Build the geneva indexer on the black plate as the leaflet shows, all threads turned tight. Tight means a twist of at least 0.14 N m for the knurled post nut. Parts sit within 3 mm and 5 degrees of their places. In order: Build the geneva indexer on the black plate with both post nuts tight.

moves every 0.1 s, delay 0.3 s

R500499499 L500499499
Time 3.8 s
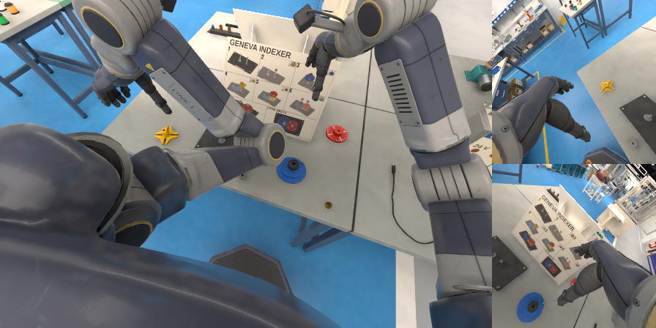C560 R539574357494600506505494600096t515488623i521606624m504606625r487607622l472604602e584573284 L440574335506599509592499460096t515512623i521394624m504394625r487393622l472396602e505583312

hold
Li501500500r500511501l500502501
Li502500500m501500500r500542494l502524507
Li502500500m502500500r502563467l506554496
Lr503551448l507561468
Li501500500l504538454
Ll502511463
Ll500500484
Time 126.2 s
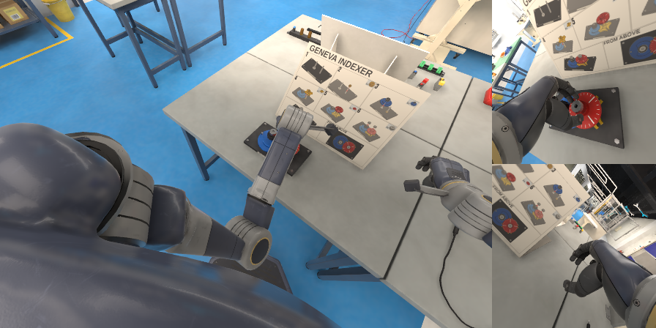C560 R626627315523594527539466586044t515518624i524576625m506576625r490540566l478539560e623556209 L535638358501600499502499400032t515477624i524430625m506430625r490460566l479461560e499612267

L500499500500448501500
L499498500500449501500e529459535
L499498500500452501500
L499498500500459500500
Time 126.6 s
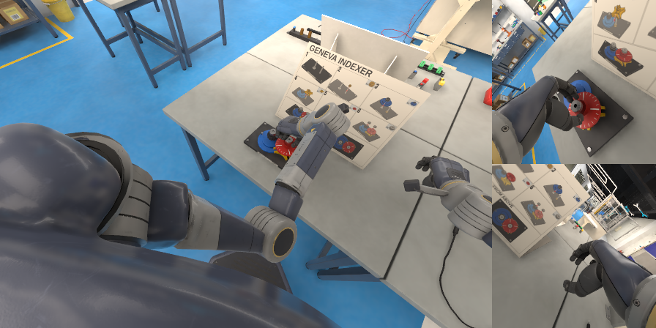C560 R626627315523594527539466586044t515518624i524576625m506576625r490540566l478539560e623556209 L536638358501600500573499431032t515477624i524430625m506430625r490460566l479461560e511600274

L498497500500476500500
L498498499
hold
hold
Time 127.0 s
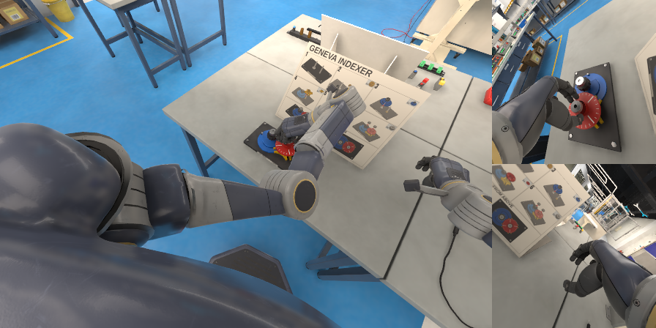C560 R626627315523594527539466586044t515518624i524576625m506576625r490540566l478539560e623556208 L535638358500600500598500482032t515477624i524430625m506430625r490460566l479461560e517586288

Lt500495500i500503501m500504500
Lm500505500
L499500500500501500500t500495500i500504500m500505500
L499500500500502500500t500496499m500502499
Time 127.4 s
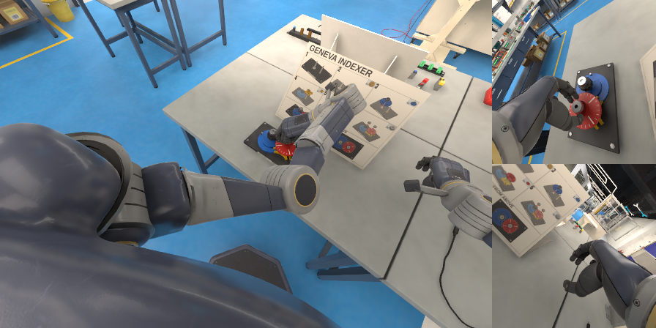C560 R626627315523594527539466586044t515518624i524576625m506576625r490540566l478539560e623556209 L536638358500600500598500482031t515476624i524430625m506430625r490460566l479461560e517586288

L498499499500505500500t501487497i499507498m500506498r500500498l500499498
L498499499500510500500t502480493i499510497m500509496r500500497l500500497
L498499500500523500500t502479493i499510497m500509496l501500497
L498499500500537499500t502481494m500508497r500500497l501500497
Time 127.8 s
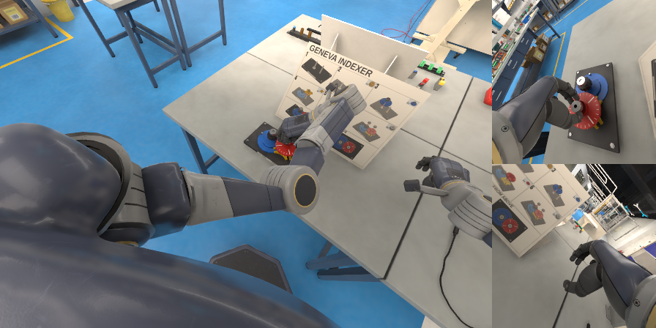C560 R626627315523594527539466586044t515518624i524576625m506576625r490540566l478539560e623556208 L536638358500600500598500479022t515472624i524434625m506435625r490460565l479461559e517587287

L498499500500546499500t501482494r500500497e484533463
L498499500500550500500t501480493l500500498
L499500500500551500500t501481494r500500497l500500498
L499500500501552500500t501482494l500500498
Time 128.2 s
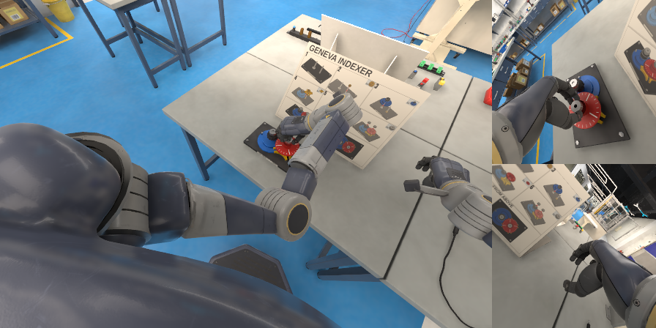C560 R626627315522594527539466586044t515518624i524576625m506576625r490540566l478539560e623556209 L536638358501600499575499434020t515470624i524435625m506436624r490460561l479461555e512599275

L499499500501552500500t501483495i498508498m500507498r500499497l500499498
L499499500500552500500t501484495i498507498m500506498l500499498
L499500500500551500500t501485495
L499500499500551499500t501486496i499507498r499499499l500499499e488507515
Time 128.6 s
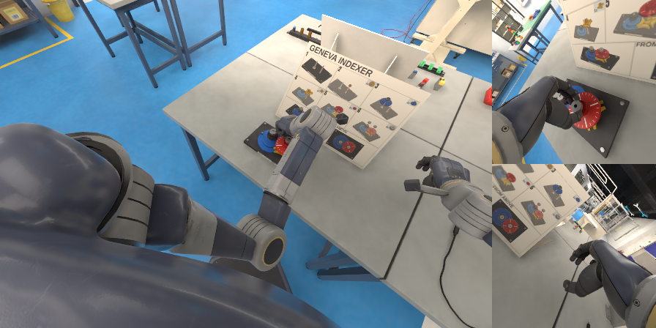C560 R626627315523594527538466586044t515518624i524576625m506576625r490540566l478539560e623556209 L536638358500600500506500400020t515470624i524435625m506436625r491460558l479460553e500611267

L499500499499552499500i499506498m500505498
L499500499499552499500l500499499
L500499499500552499500r500499499
L500499499500552499500t501485496i499508499m499506498e507486539
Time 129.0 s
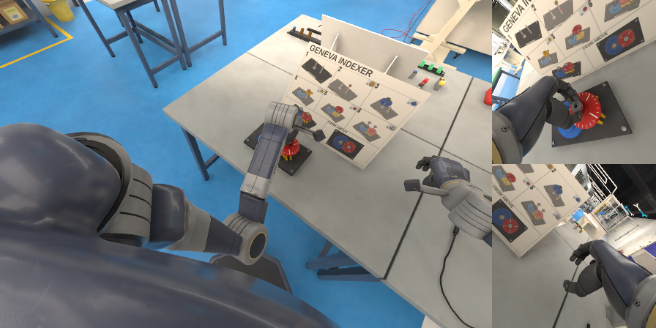C560 R626627315523594527538466586044t515518624i524576625m506576625r490540566l478539560e623556209 L536638358499600500434499425020t515471624i523435625m506436625r490459557l478459551e494615273

L500499499500552499500t501484495i499508498r500499499
L500499499500552499500m500507498
L500499499500552500500i500507498m500505498
L499499499500551500500t500485495i500505498r500499500e502471542
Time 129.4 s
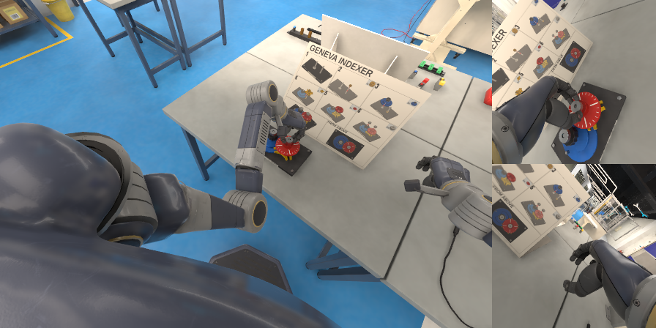C560 R626627315523594527539466586044t515518624i524576625m506576625r490540566l478539560e623556208 L536638358500600500400500495020t515471624i523435625m506436625r490458556l478458551e496610290

L499499498500547499500t500486496m500504498
L499499498500540499500
L498499498500524500500t500485496i499505499
Lt501483495i499506499m500505498
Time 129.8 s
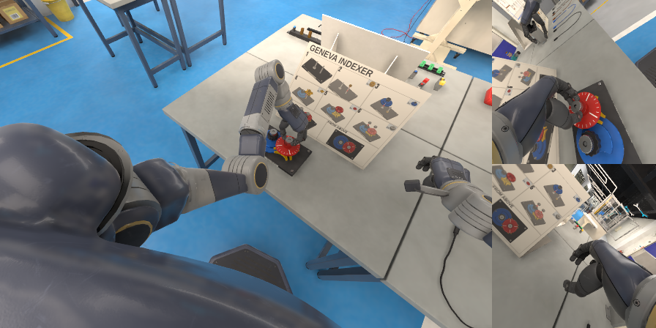C560 R626627315523594527539466586044t515518624i524576625m506576625r490540566l478539560e623556208 L536638358500600500425500566020t515471624i524436625m506437624r490457556l478458551e496599307

Lm500506498
Lt502482495i499508498m500507498
Lt501487496i499506498m500505498
Lt500496499i500502499m500502499
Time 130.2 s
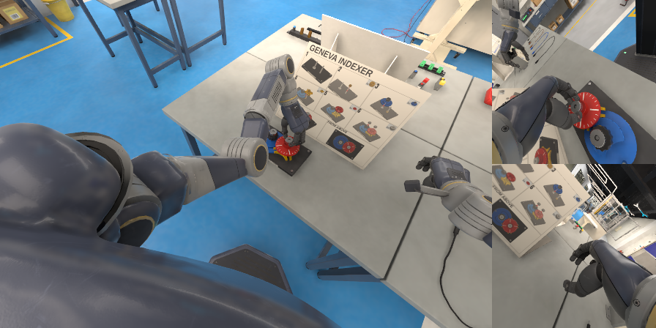C560 R626627315523594527539466586044t515518624i524576625m506576625r490540566l478539560e623556208 L535638358500600500440500580020t514471624i524436625m506436625r490457556l478458551e496595312

L499499499500498500500t500501500i500499500m500499500
L499499499500495500500t500502500i500497500m500498500
L499499499500490500500t500503500i500496500m500496500
L499499499500476500500t500503500i500496500m500496500
L499500499500462500500
L499500499500453500500r500501502l500501501
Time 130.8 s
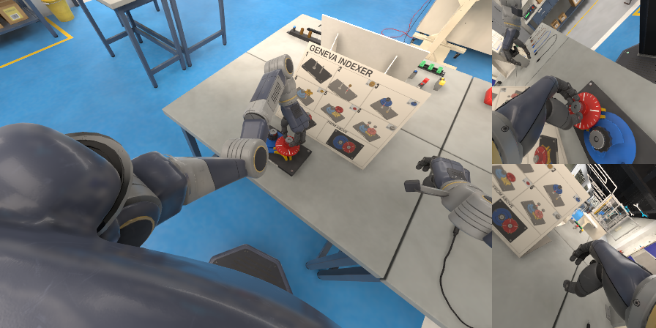C560 R626627315523594527539466586044t515518624i524576625m506576625r490540566l478539560e623556208 L536638358500600500434500575025t514474624i524433625m506434625r490457556l478458551e496596311

L499500499500450500500t501501500i500499500m500499500r500502506l501502505e502524458
L499500499500449500500r500501504l500501504
L499500500500448501500m501499500r500503504l500501503
L498500500500448501500r500502504l500500502e496517458
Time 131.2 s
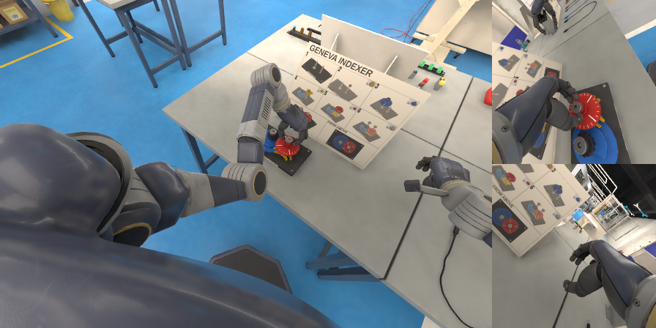C560 R626627315523594527539466586044t515518624i524576625m506576625r490540566l478539560e623556208 L536638358500600499402500518030t514476624i524431625m506431625r490458558l478460552e496607295

L498499500501449500500
L499499499501449500500l501500502
L500500499500448500500r500500502e503501471
L500500500500448501500l500500502
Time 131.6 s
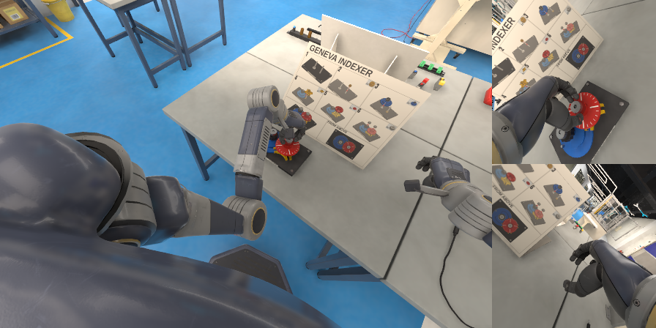C560 R626627315522594527539466586044t515518624i524576625m506576625r490540566l478539560e623556209 L535638358500600499418500443031t515476624i524430625m507430625r490461564l478460556e494615277

L500500499500448501500r500499501
L500500499500448501500l500500502
L500500499500448501500
L500499499500448501500
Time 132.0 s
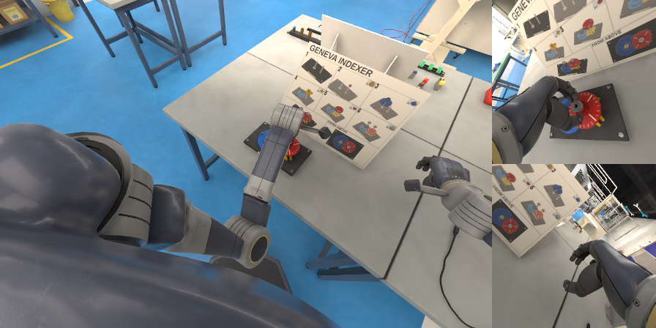C560 R626627315523594527539466586044t515518624i524576625m506576625r490540566l478539560e623556209 L535638358501600499483499401031t515476624i524430625m507430625r490460566l478460558e497613267

L499499500500448501500
L500499500500448501500
L499498500500449501500
L499498500500453501500e520459541
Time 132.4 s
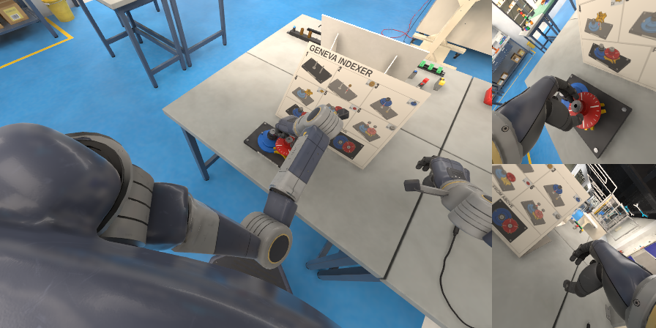C560 R626627315523594527539466586044t515518624i524576625m506576625r490540566l478539560e623556209 L535638358501600500559499419031t515476624i524430625m507430625r490460566l479460560e509603271

L499498500500460500500
L499497499500476500500
hold
L498499499
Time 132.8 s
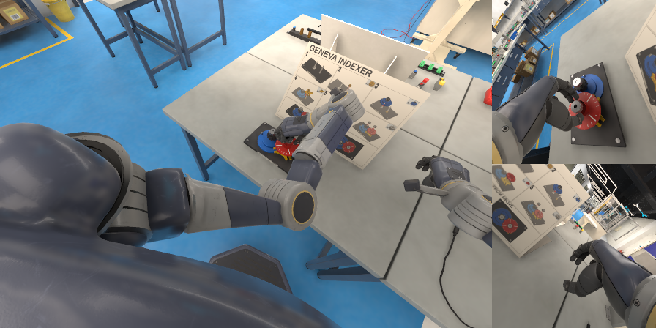C560 R626627315523594527538466586044t515518624i524576625m506576625r490540566l478539560e623556208 L536638358500600500597500476031t515476624i524430625m507430625r490460566l479460560e517587286

hold
Lt500497500i500503500m500503500
Lt500496500i500504500m500504500
L498500500t500496500m500504500
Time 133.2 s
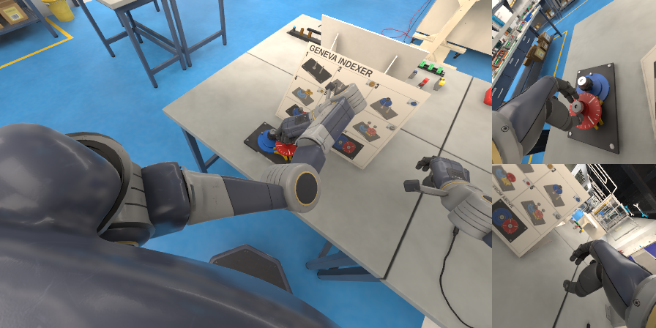C560 R626627315523594527539466586044t515518624i524576625m506576625r490540566l478539560e623556208 L536637358500600500599500483031t515476624i524430625m507430625r490460566l479460560e518585289

L498500500500501500500t500496500i500504500m500504500
L498500499500502500500i499500500m500501500
L498500499500505499500t502486496i499505499m499505498r500500498l500500498
L498500499500510499500t503474490i498511496m499511495r500500497
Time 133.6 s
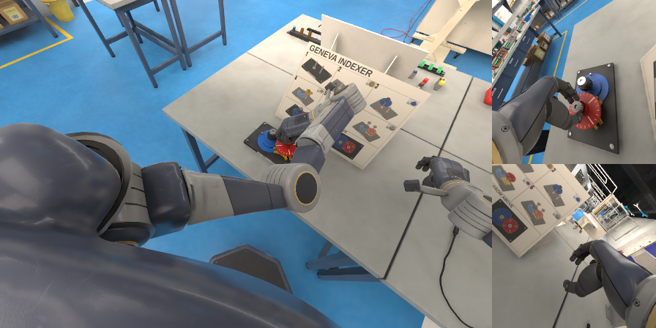C560 R626627315522594527539466586044t515518624i524576625m506576625r490540566l478539560e623556208 L535638358500600500599500483024t515473624i524434625m507434625r490460566l479460560e517586289

L498500499500523500500t503471489i498513496m499512495l501500497
L498500500500537500500i498514496m500512496r500500497
L498499500500546500500t502474491r500500497l501499498e484533463
L498500499500550500500t501476491i499513496m500510496l500500498
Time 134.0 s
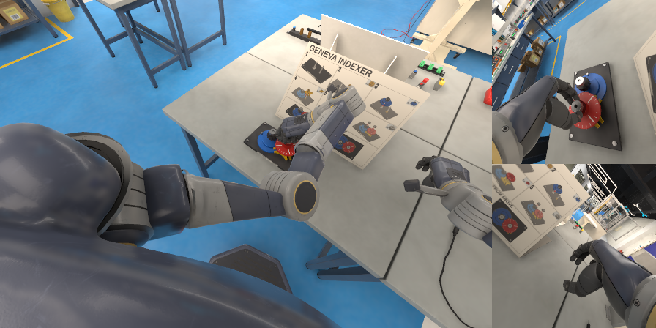C560 R626627315522594527539466586044t515518624i524576625m506576625r490540566l478539560e623556208 L535638358500600500593500464020t516470624i523435625m506436624r490460563l479460557e516591283

L498500500500552500500t500479493i499511497m500508497r500500497l500500498
L499500500500552500500t499483494i499508497m500507497l500500498
L499500500500552500500t499485496i499507498m500505498r500499497l500499498
L499500500500552499500t498488496i499506498m500504498l500499498e477518498
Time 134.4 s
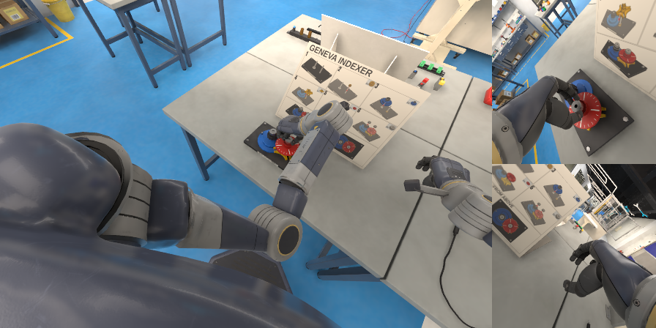C560 R626627315522594527539466586044t515518624i524576625m506576625r490540566l478539560e623556209 L535638358500600499544499410019t516471624i524435625m506437624r490460560l479460555e507605269

L499500500500551499500t498489497l500499498
L499500499500551499500m500504499r499499498
L499500499500552499500t499486496i499507498m500506498l500499499
L499500499500552499500t500483495i498508498m500507498r500499499
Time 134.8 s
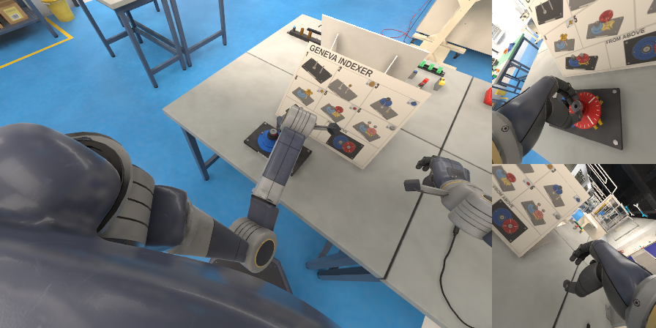C560 R626627315523594527538466586044t515518624i524576625m506576625r490540566l478539560e623556209 L536638358499600499468499405020t515471624i524435625m506436624r490459557l478459552e497614268

L499500499499552500500r500498499e505491536
L499500499499552500500i498509498m500508497
L499500499499553499500
L499500499499552499500e505478545
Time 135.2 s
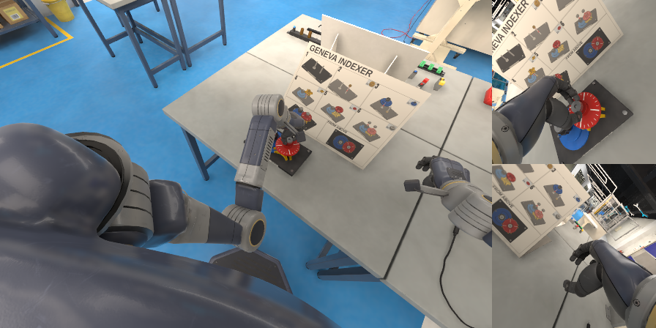C560 R626627315523594527539466586044t515518624i524576625m506576625r490540566l478539560e623556209 L536638358499600500410499456020t514471624i523435625m506436625r490458556l478458551e495614280

L499500499499552499500
L499499499500551499500t501485496i499508498m500507498
L499499499500547500500
L498500499500540500500t500485496i500507498m500505498
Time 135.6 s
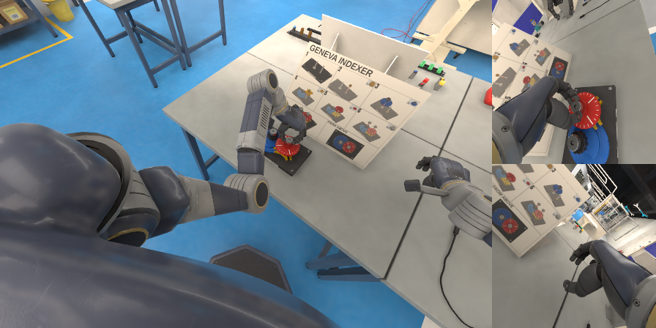C560 R626627315523594527539466586044t515518624i524576625m506576625r490540566l478539560e623556208 L536638358500600500406500534020t514471624i523436625m506436624r490457556l478458551e497605299

L498500499500524500500t500486496i500506498
Lt500488497
Li499505499m500504499
hold
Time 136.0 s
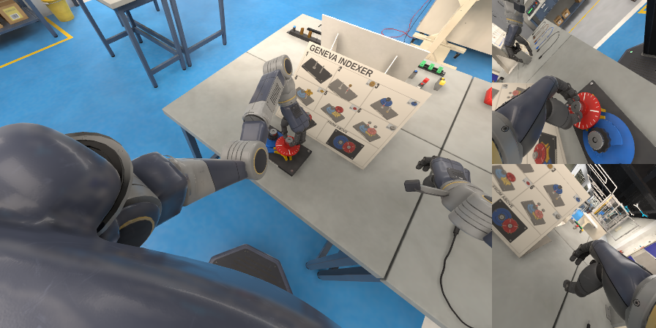C560 R626627315523594527539466586044t515518624i524576625m506576625r490540566l478539560e623556208 L535638358499600500439500579020t514471624i524436625m506436625r490457556l478458551e495595312

Lt500491498i499504499m500503499
Lt500497499i500501499m500501499
L499500499500499499500t500501500i500499500m500499500
L498499499500496499500t500502500i500498500m500498500
L498499499500490500500t500503500i500497500m500497500
L499500499500475500500t500503500i500496500m500496500
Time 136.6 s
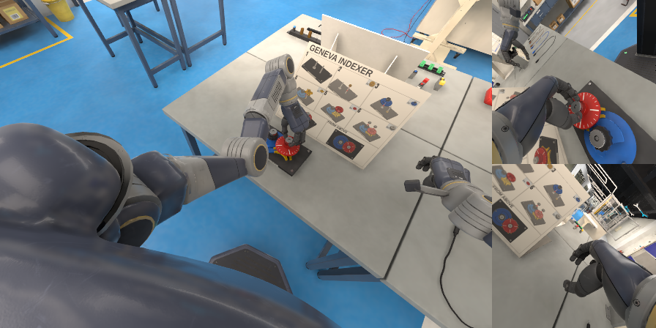C560 R626627315523594527539466586044t515518624i524576625m506576625r490540566l478539560e623556208 L535638358500600500439500580022t514472624i524435625m506435625r490457556l478458551e496595312

L500500499500461500500e504522470
L499499499500452500500t501502500r500502504l501502502
L498499499500448500500i500499500m500499500l500501503
L498500500500447500500r500502507l501502505
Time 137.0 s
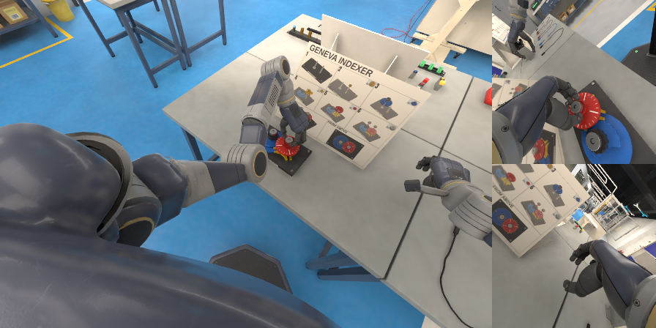C560 R626627315522594527539466586044t515518624i524576625m506576625r490540566l478539560e623556208 L536638358500600500420500560029t513476624i524432625m506431625r490457556l478458551e496602304

L499500500500447501500t501500500r500500504l500501504e498518455
L499499500500447501500r500500504
L499499499501446500500r500500502l500500502
L499500499501446500500i499499500r500500502e499506465
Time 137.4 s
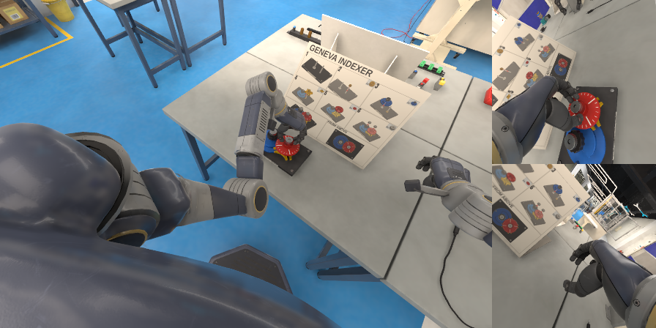C560 R626627315523594527539466586044t515518624i524576625m506576625r490540566l478539560e623556208 L535638358500600499401500485032t514477624i524430625m506430625r490459561l478460555e496612285

L500500499500447500500r500500502l500500502
L501500499500447501500
L500500500500446501500r500501501
L500499500500446501500r500501501l501501501
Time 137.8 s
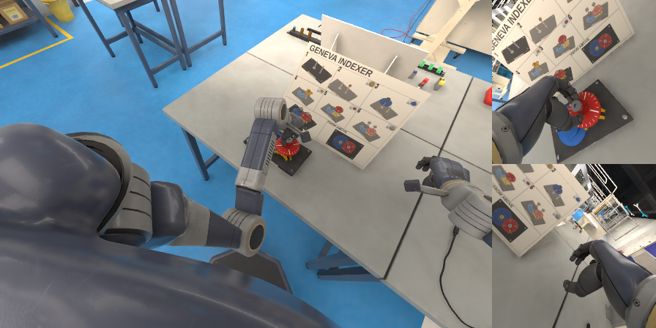C560 R626627315523594527539466586044t515518624i524576625m506576625r490540566l478539560e623556209 L535638358500600499444500417032t515477624i524430625m506430625r490459564l478460558e495615269

L500499499500446501500
L500499499500446501500
L500499500500446501500
L500498500500446501500
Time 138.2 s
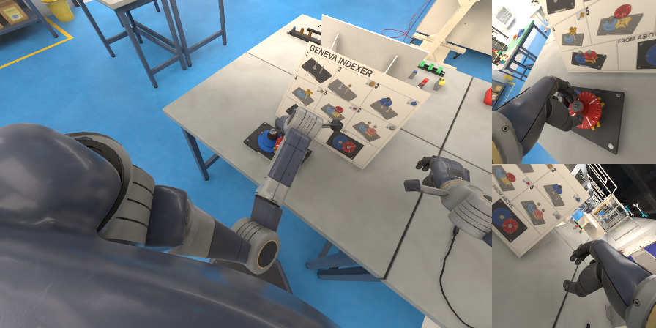C560 R626627315523594527539466586044t515518624i524576625m506576625r490540566l478539560e623556209 L535638358501600499522499403032t515477624i523429625m506430625r490460566l479461560e505607267

L499498500500447501500e524456544
L498498500500451501500
L499498500500458500500
L498498499500475500500
